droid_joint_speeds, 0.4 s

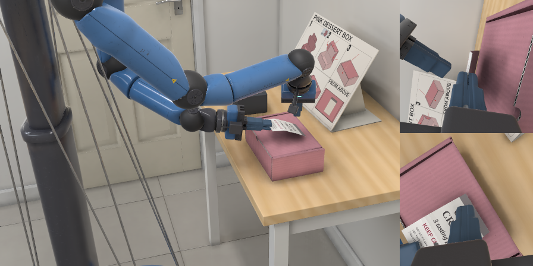R joints -24 34 64 24 -83 -60, 595 107 158, 5 46 -89, 99 -11 0, 0. L joints -34 -14 90 -97 -34 16, 505 79 129, 99 0 -13, -13 -3 -99, 0. Torso joints 832. Base. Camera 378 -1392 966, -4 86 -50, 100 2 -6

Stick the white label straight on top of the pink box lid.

[0.00, 0.00, -0.05, 0.00, 0.04, -0.02, 1.00, 0.01, 0.04, -0.20, -0.26, 0.00, 0.33, 1.00, 0.000, 0.000, 0.000, 0.000]
